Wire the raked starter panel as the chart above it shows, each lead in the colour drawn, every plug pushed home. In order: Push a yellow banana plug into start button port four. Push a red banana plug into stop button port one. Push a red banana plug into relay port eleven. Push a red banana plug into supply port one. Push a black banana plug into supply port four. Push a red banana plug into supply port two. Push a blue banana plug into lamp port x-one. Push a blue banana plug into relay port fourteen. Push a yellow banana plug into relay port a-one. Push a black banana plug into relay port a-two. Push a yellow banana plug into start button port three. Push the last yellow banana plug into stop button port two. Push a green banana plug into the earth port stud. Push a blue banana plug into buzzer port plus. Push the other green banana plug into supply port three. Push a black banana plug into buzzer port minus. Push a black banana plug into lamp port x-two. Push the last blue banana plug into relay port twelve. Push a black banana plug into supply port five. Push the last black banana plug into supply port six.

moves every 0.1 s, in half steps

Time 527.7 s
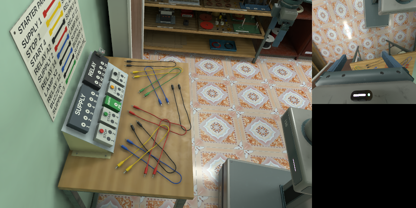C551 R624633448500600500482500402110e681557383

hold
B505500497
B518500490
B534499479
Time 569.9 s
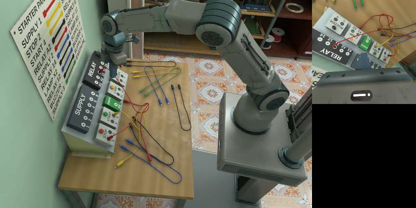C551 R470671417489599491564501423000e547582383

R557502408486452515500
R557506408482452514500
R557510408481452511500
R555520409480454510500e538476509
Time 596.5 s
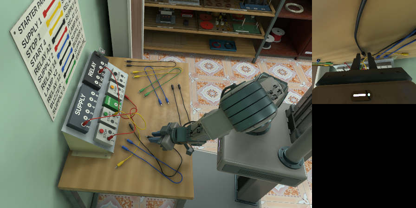C551 R511722382433567532456500410021e560601331

R500510500
R500512500
R500500500
hold
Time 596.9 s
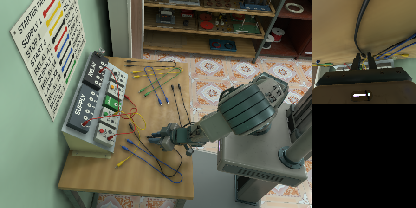C551 R511723381433567532457500410021e559602330

hold
hold
hold
hold
R500500500500500500479
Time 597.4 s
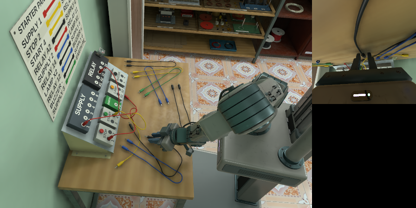C551 R511723381433567532457500410020e559602330

hold
hold
hold
hold
R495484497498500495500
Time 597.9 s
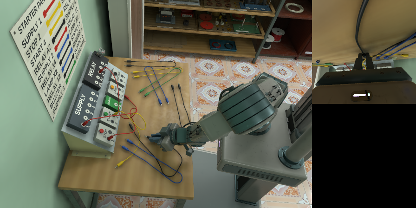C551 R511723381433567532457500410010e559602330

R486460493495500487500
R494436495486500473500e548394572
R515418501478500458500e571368607
R522408504478498454500e580374625
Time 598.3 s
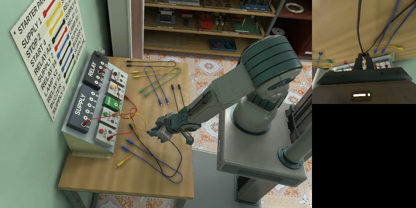C551 R511710380447581525457500410010e569581345

R508404506479496457500
R484406506484494464500
R464408510489490472500
R449416513491488478500
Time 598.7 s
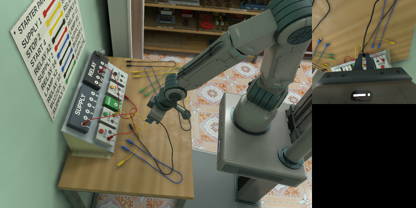C551 R507687382472595512463500407010e581566365

R440424520492488479500
R429436524492486479500
R420450524494486480500
R412464527493486481500
